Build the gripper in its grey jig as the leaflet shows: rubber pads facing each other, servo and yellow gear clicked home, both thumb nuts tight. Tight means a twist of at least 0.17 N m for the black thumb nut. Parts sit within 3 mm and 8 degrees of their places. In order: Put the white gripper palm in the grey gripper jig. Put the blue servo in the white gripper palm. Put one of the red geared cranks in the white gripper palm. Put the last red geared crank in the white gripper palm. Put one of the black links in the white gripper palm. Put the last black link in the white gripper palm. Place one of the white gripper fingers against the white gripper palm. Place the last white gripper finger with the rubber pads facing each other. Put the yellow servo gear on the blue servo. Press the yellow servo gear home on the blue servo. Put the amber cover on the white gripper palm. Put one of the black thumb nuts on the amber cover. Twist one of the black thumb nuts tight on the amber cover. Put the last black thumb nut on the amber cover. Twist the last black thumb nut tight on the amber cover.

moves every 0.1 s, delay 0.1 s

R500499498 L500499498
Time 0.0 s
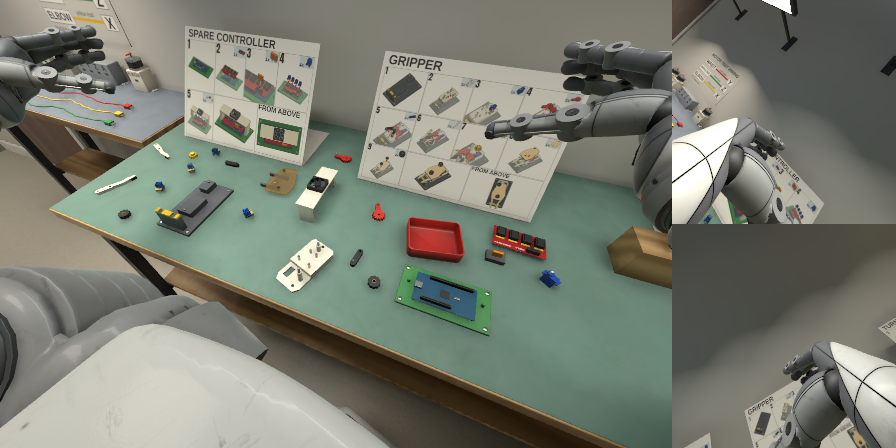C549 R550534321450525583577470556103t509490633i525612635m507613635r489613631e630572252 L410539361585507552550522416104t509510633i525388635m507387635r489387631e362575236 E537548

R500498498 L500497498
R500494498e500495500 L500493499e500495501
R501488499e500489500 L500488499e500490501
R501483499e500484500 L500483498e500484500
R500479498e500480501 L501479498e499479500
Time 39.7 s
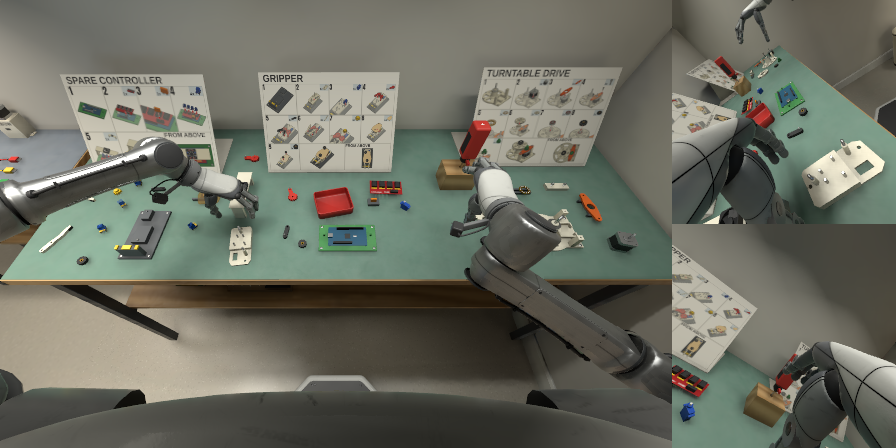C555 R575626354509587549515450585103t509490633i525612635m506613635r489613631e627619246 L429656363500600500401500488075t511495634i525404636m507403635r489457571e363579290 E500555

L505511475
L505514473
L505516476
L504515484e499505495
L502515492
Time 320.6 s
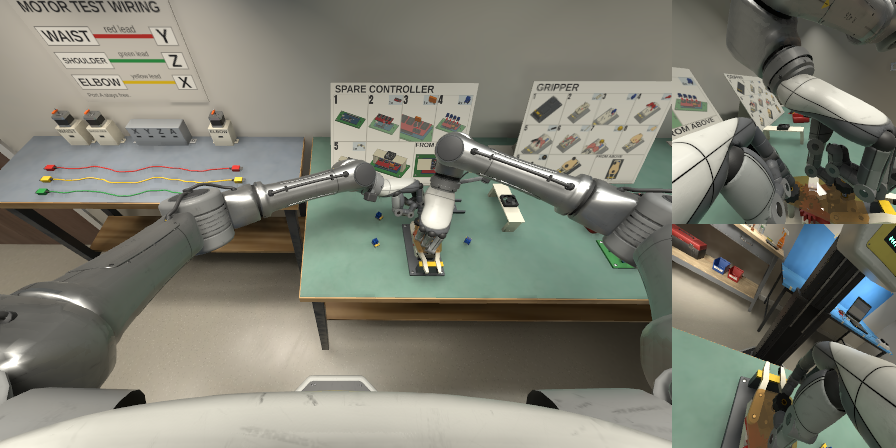C555 R558656340499600498464498407010t516531622i518568624m507547574r489544565e618589301 L555654358551577462418531453000t523452587i519449634m507453580r489457571e437604319 E500555

R498501499t499503499 L498506499
Rt499503499 Li499500500
R499501498t499503500 L498506499
R500501499t499503500
R501501500t499503499
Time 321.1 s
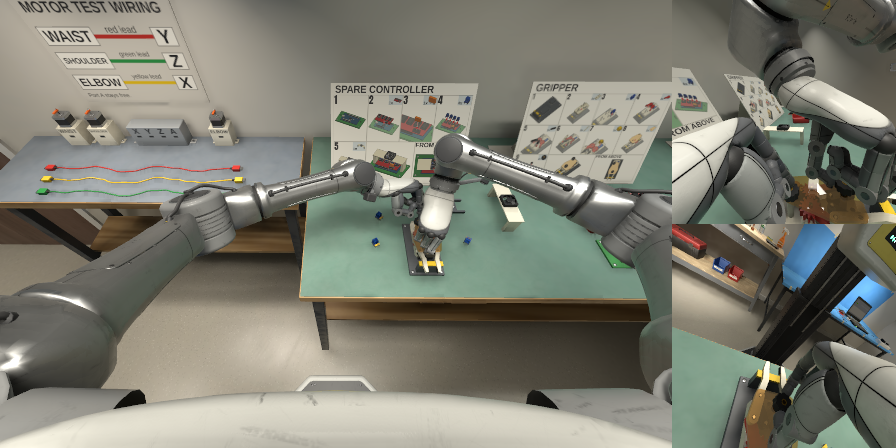C555 R558657340499600498464498407011t516531622i518568624m507547574r489544565e618590302 L555654359551577462418531453000t523452587i519449634m507453580r489457571e437604319 E500555

R500502500t499504499 Li499499500
R499503500t499504499
Rt499503499
Rt499504499 L498506499500500501500i499497501
Rt499504499 Li499497501
Rt499504499
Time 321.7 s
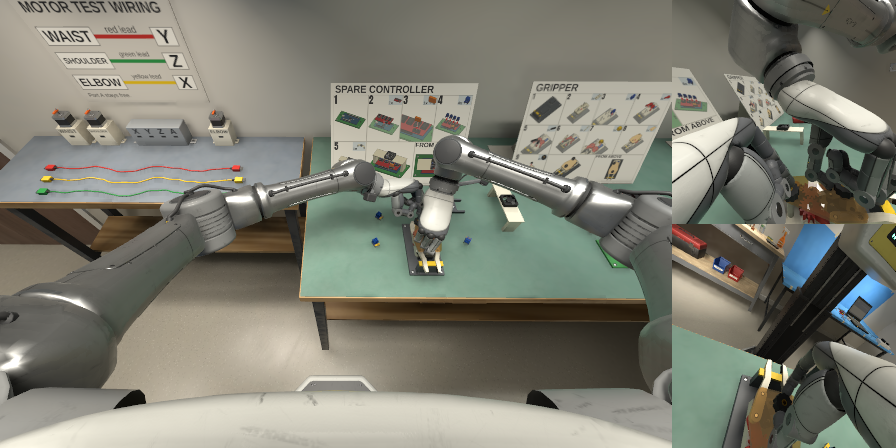C555 R558658340499600498464498407011t516531622i518568624m507547574r489544565e618590302 L555654359551577462418531453000t522452587i519449634m507453580r489457571e437604319 E500555

Rt499504499
Rt499504499
R499500500t499504499
Rt499504499
Rt499504499
R500500500t499504499
Rt499504499
Rt499504499
R499500500499505500500t499504499
R500499500498518501500t499504499m500500499
R500498500498532501500t499504499r500501500
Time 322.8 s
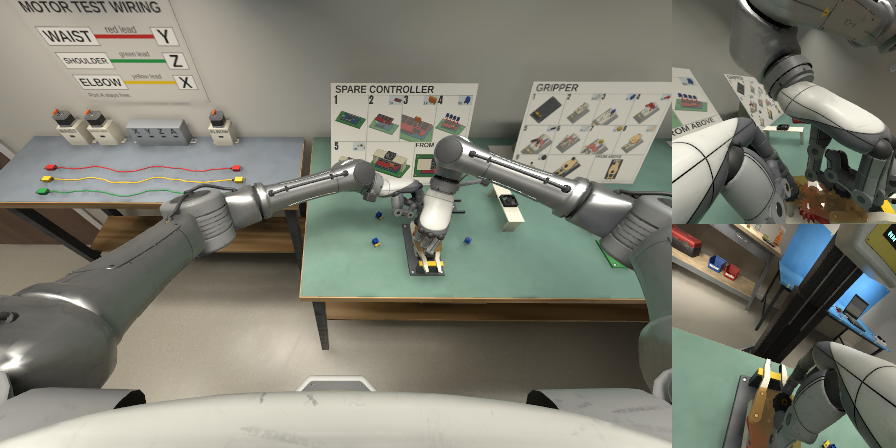C555 R558658340499600497459497409010t516531622i518568624m507547574r489544565e618590301 L555654359551577462418531453000t522452587i519448634m507453580r489457571e437604319 E500555

R501498500500546501500t499505499i501496499 L498506499500500501500
R501499500500555500500t499506498i501495498m500500498r500501499
R501499500501558501500t499507498m500501497r500501498e534498454
R501499500501556501500t499507498i501494497r500501497
R501499499501551501500t499508498i501493497m500501497
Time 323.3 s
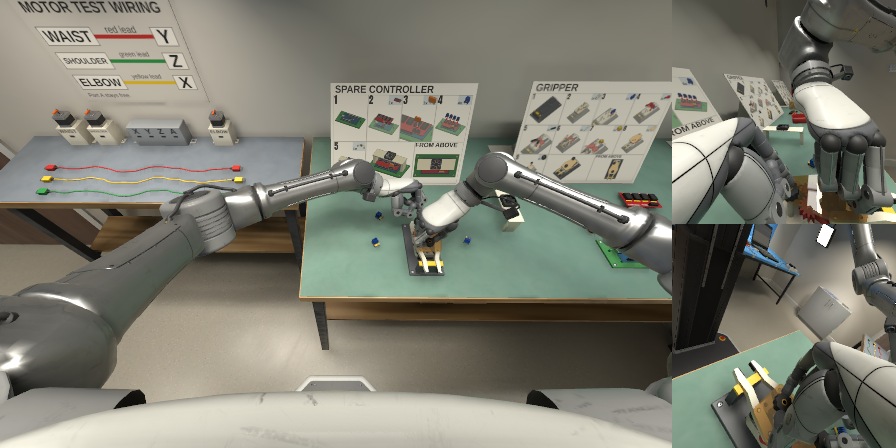C555 R558658341497600499403497474010t517531622i518568624m507548571r489546563e631591285 L554654359551577461418531453000t522452587i519448635m507453580r489457571e437604319 E500555

R501499499501547501500t499508498r500501498
R500499499502545501500t499507498
R499499498502545501500t499507498r500500499e502529458
R498499498502545501500t499507498
R499499498502546500500t499507498
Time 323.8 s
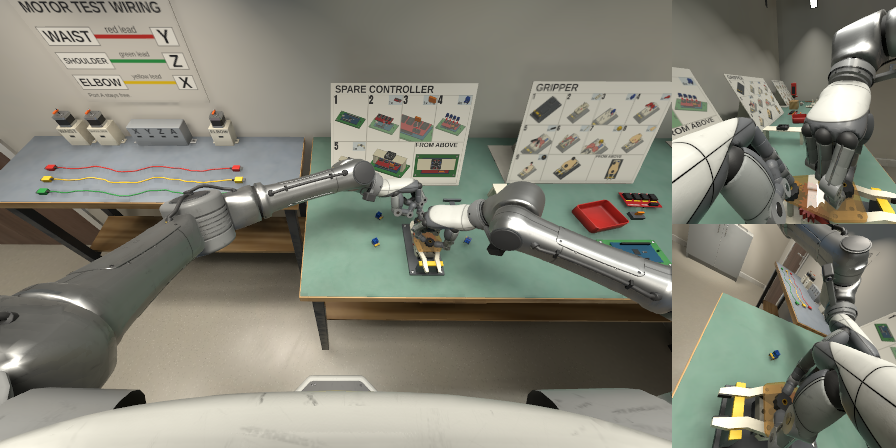C555 R559658341497600501416497555010t517532622i518568623m507549568r489547561e639595264 L554653359551577461418531453000t522452587i519448635m507453580r489457571e437604319 E500555

R499499498501549500500t499507498e462565461
R499499499501552500500t499507498
R499500499501556499500t499507498
R498499498501559498500t499507498
R498499499501558498500t499507498
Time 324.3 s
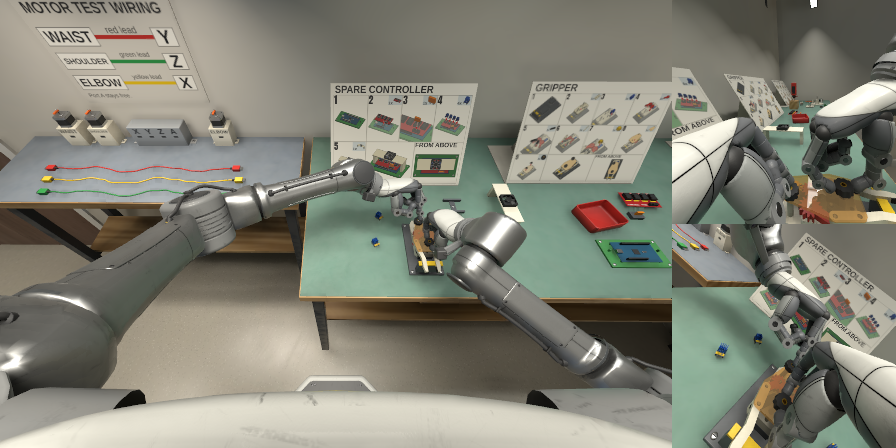C555 R559658341498600504493496600010t517532622i518568623m507549568r489546561e618627247 L554654359551577462418531453000t522452587i518448635m507453580r489457571e437604319 E500555

R498499499501553498500t499507498
R498499499500543498500t498507498e441523517
R498499499500530498500t498507498 Li499499500
R498499499500516498500t498507498
Rt498507498
